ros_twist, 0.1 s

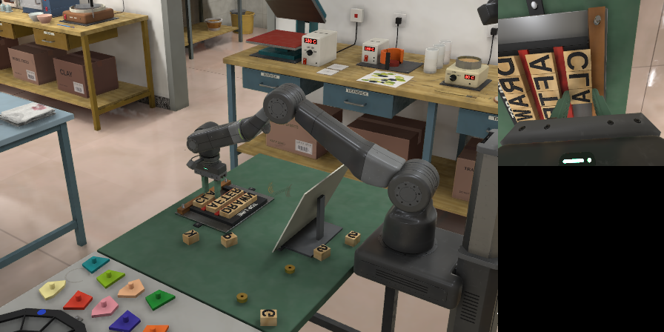R 774 29 38, 0 0 -100, 100 0 0, 41. Base. Camera -433 1418 1024, 54 -72 -43, -81 -59 -2

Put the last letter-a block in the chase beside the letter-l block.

twist: {linear: {x: 0.000, y: 0.000, z: 0.000}, angular: {x: 0.00, y: 0.00, z: 0.00}}
gripper: {position: 0.056}
cmd_vel: {linear: {x: 0.000, y: 0.000}, angular: {z: 0.00}}
